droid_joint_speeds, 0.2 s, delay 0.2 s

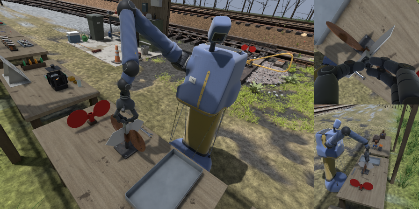R joints 135 23 -141 113 -48 27 -138, 720 -155 256, 0 -1 -100, 63 -78 1, 6, tips 0 -16 158, 15 15 160, -15 10 160. Torso joints 625. Base. Camera 1203 503 945, -63 -54 -56, -68 73 6

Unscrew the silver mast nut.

[-0.06, 0.08, 0.14, 0.00, -0.16, -0.03, -0.08, 0.92, 0.000, -0.012, 0.002, 0.000, 0.016, -0.003, 0.000, 0.012, 0.002, -0.001, 0.000, 0.000, 0.00]
